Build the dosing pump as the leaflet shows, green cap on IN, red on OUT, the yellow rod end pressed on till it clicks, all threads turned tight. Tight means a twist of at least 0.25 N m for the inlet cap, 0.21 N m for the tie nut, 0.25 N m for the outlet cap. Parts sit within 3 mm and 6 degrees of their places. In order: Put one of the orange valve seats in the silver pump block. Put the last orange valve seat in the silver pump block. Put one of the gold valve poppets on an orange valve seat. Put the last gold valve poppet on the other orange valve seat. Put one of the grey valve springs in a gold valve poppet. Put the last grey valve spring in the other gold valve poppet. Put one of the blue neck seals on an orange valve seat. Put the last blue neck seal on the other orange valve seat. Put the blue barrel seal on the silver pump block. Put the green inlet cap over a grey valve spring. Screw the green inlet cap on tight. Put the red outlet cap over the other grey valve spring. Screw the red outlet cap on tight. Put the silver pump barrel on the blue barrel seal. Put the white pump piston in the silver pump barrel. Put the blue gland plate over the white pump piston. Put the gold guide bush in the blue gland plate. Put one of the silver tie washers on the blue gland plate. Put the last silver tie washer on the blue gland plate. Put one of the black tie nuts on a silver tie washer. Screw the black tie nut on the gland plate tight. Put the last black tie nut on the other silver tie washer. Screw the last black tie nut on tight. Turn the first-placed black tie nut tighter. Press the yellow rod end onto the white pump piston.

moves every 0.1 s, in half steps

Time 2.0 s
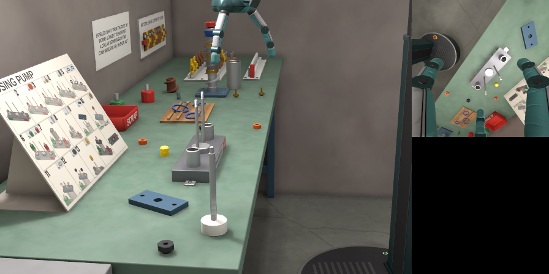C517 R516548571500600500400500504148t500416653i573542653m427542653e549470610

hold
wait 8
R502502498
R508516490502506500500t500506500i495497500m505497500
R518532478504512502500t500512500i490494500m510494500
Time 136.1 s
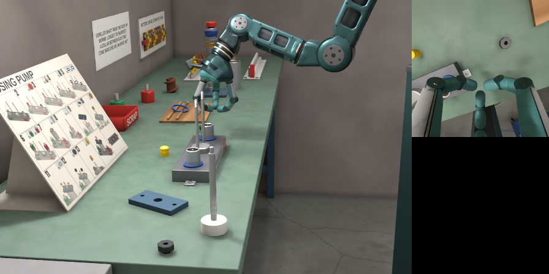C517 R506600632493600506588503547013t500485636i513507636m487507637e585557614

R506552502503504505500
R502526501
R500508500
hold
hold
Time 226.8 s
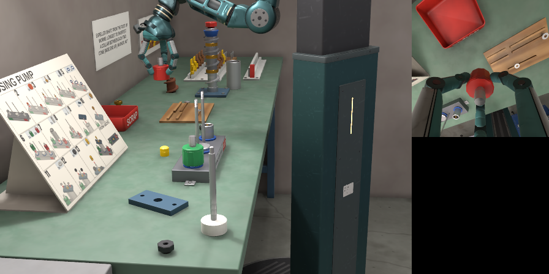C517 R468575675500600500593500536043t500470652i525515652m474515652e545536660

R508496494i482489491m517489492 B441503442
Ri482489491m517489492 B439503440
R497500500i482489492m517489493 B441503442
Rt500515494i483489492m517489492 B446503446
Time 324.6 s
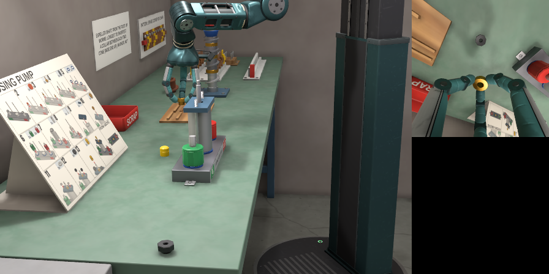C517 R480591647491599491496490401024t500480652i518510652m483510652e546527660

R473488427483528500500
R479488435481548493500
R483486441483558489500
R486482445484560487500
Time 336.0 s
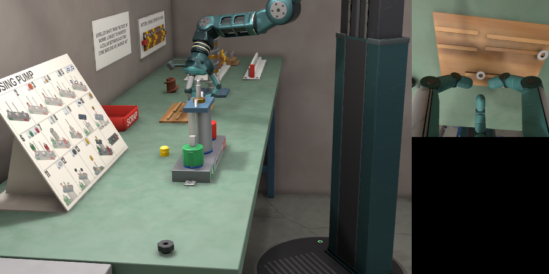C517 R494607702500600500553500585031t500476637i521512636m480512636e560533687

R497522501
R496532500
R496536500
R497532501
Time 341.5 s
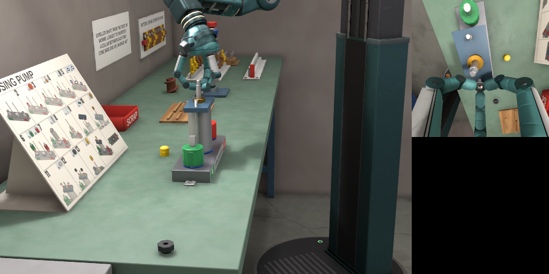C517 R496575596502600499436502577016t500483637i514508637m486508636e539519646

R503502503
R502502501498500499500
R500506500
R500512500
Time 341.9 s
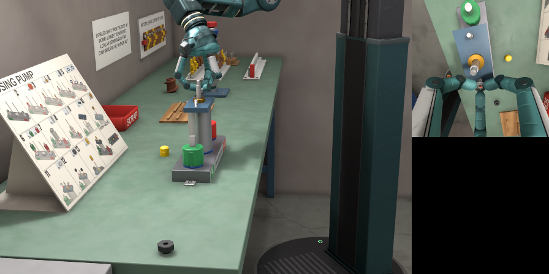C517 R497576596502600497436503577016t500483637i514508637m486508636e539520647

R500516500
R500518500
R500518500
R500516500
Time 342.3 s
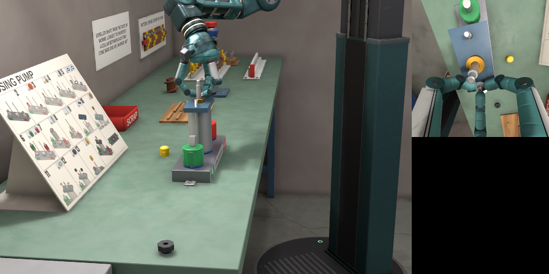C517 R497579596502600498436503577016t500483637i514508637m486508636e539520647

hold
R500502500
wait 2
Rt500501500i498499499m502498499
Rt500500499i499500500m501500500
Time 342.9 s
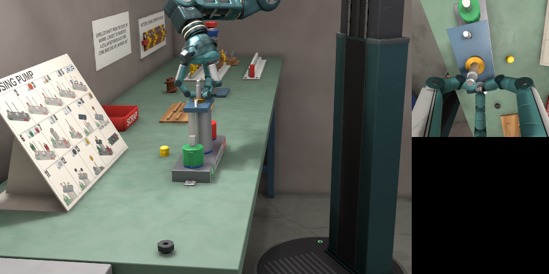C517 R497580596502600498436503577016t500483637i514508637m486508636e539520647

Rt500499500i501501500m499501500
Rt500498500i502501500m498501500
Rt500496500i504502500m497502500
Rt500494500i506503500m494503500
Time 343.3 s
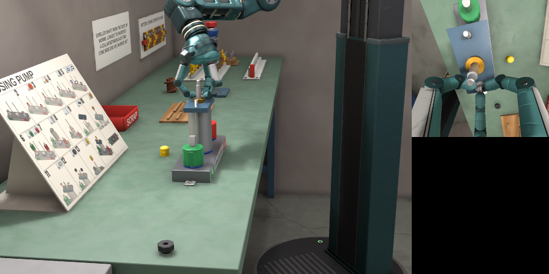C517 R497580596502600498436503577020t500481637i515509637m485509636e539520647

hold
hold
hold
hold
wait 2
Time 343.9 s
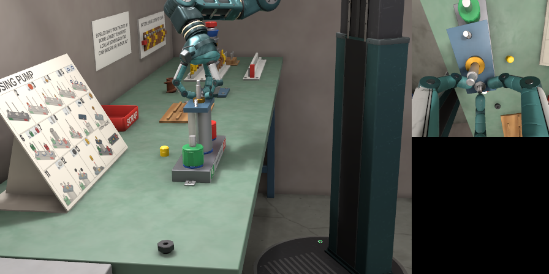C517 R497580596502600498436503577030t500476636i520512637m480512636e539520647

R499480502500504500500t500499500i501501500m499501500
R499458504501512498500
R497438518501524498500
R496428537501534498500
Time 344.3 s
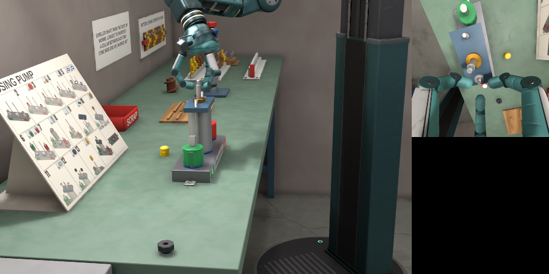C517 R496572597502600498444503583032t500475636i521512637m479512637e541521649

R494434562501540498500
R492450583501542498500
R490470600501544498500
R490486606503546497500
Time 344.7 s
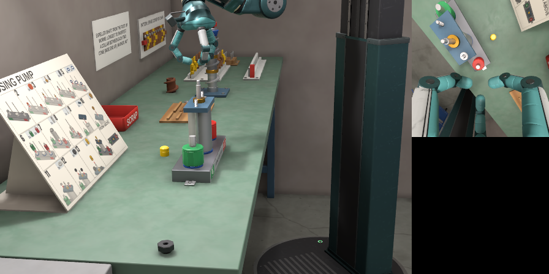C517 R495561614502600496472504596032t500475636i521512637m479512637e545526658

R491502608503546497500
R492514607503546499500
R492524605503546499500
R493532603503544499500
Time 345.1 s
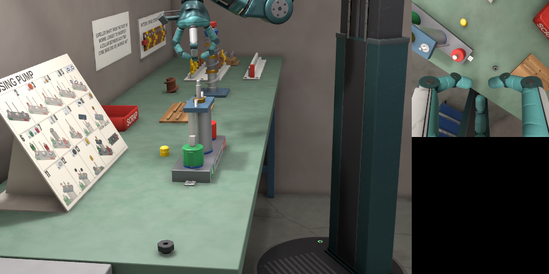C517 R493563637503600497507503600032t500475636i521512637m479512637e552531669

R494540601503544499500
R493544598504546501500
R494548597504546501500
R494550595502544501500
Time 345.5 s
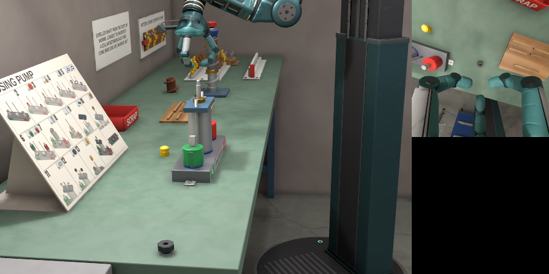C517 R491572659502600497540502592032t500475636i521512637m479512637e560534676

R496554595502546501500
R494556595504546501500
R494554595504544501500
R492552594504544501500
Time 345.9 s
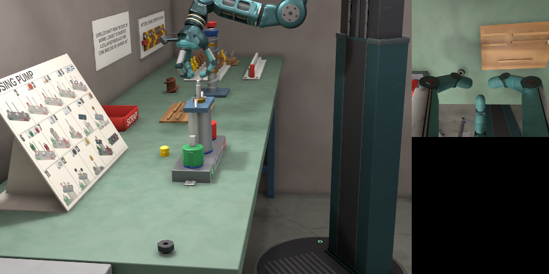C517 R490584680501600497568501573032t500475636i521512637m479512637e565535679

R491552593504546501500
R490550595502546501500
R489546597502546501500
R488542599504546501500
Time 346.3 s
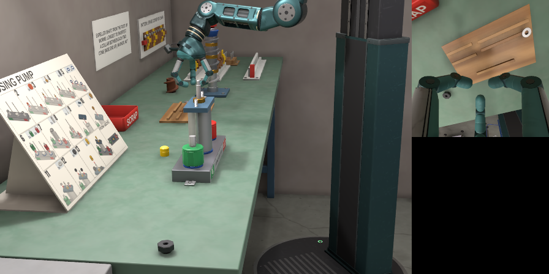C517 R488595701500600498589501545032t500475636i521512637m479512637e564535683

R486540600503546503500
R484536599503544503500
R485532597504542501500
R485528591504540501500
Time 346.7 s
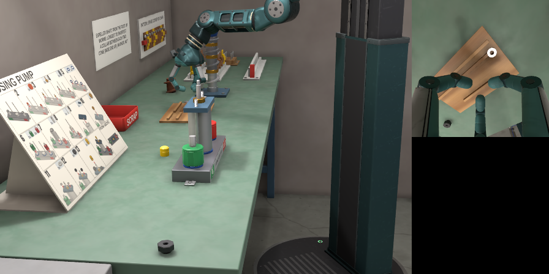C517 R485603722499600499599501513032t500475636i521512637m479512637e558532691

R487520570503532503500
R491514548501522503500
R495506524502510501500
hold
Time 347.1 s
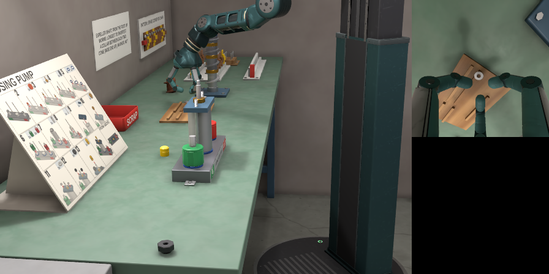C517 R484607734498600500600502496032t500475636i521512637m479512637e554529696

R501500498502500501500
R501500498
R498502499
R496510500499500497500
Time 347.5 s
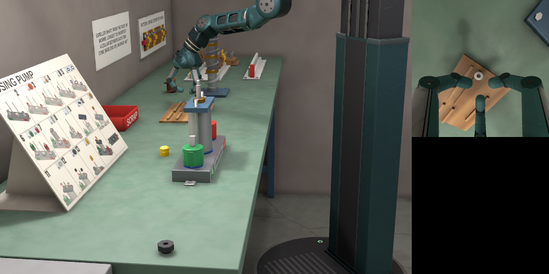C517 R484607734497600501600503496032t500475636i521512637m479512637e554529696

R493522501
R493530501499500497500
R496536500
R498530499501500498500
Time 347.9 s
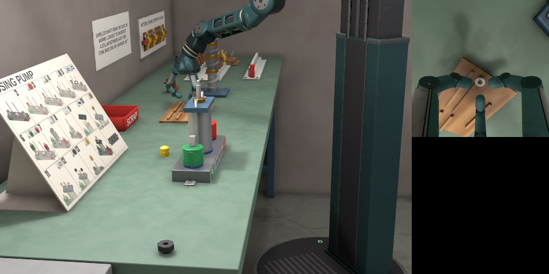C517 R482613734499600500600501496032t500475636i521512637m479512637e549526699

R500520500
hold
R500502500
hold
hold
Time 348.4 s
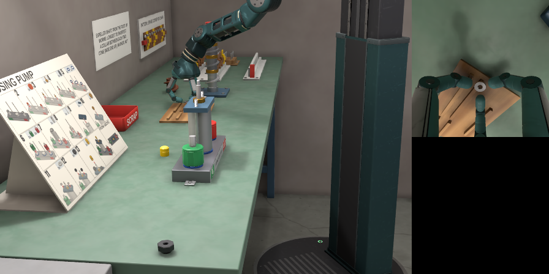C517 R482616734500600501600500496032t500475636i521512637m479512637e547525700

Rt500503500i497498500m503499500
Rt500505500i495497500m504497500
Rt500505500
Rt500504500i495497500m504497500
Rt500503500i495497500m504497500
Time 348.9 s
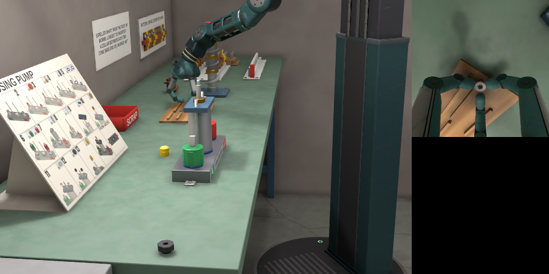C517 R482616734500600501600500496022t500481636i516509637m483510637e547525700

Rt500503500i495497500m504497500
Rt500504500i495497500m505497500
Rt500504500i499500499m505497500
Rt500501499i497498498m503498498
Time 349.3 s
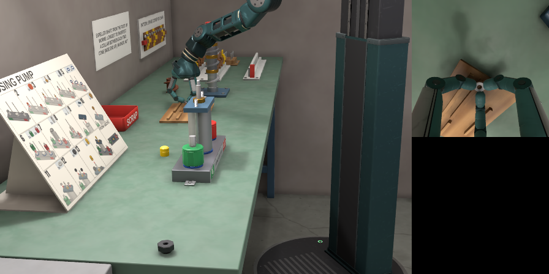C517 R482615734500600501600500496015t500483637i513507638m486508638e547525700

Rt500503497i494497495m505497495
Rt500503496i493496495m505497495
Rt500502498i495497497m503498497
hold
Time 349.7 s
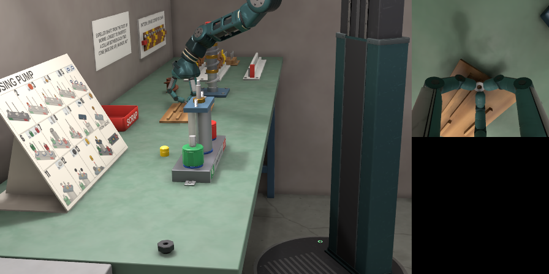C517 R482616734500600501600500496015t500482636i513507637m486508637e547525700

Ri496498497
hold
hold
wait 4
R498484499
